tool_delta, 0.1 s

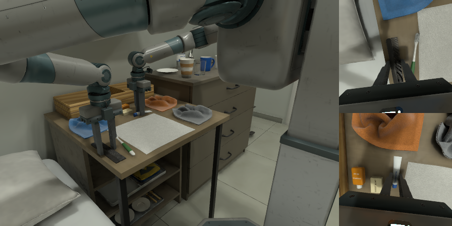R -149 386 993, 0 100 0, 72 0 -69, 21. L -222 387 647, 0 100 0, 70 -1 72, 40. Base. Camera 1160, 0 37 93, 100 1 0

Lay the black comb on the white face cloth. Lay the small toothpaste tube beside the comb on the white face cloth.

R500500497500500500498 L500500496500500500498 B500500500
